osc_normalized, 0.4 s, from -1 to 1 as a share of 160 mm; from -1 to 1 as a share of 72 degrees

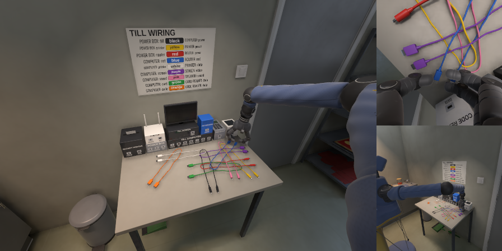R 842 -597 838, 10 6 -99, 59 80 11, 23, tips 0 -23 159, 15 22 160, -15 22 160. Base. Head -17 32. Camera 142 -36 1498, 81 -24 -54, -29 -96 0

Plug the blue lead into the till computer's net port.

[-0.010, 0.008, -0.146, -0.042, 0.004, 0.039, 0.69, 0.000, 0.000, 0.000, 0.000, 0.000, 0.000, 0.000, 0.000, 0.000, 0.000, 0.000, 0.000, 0.000, 0.000]
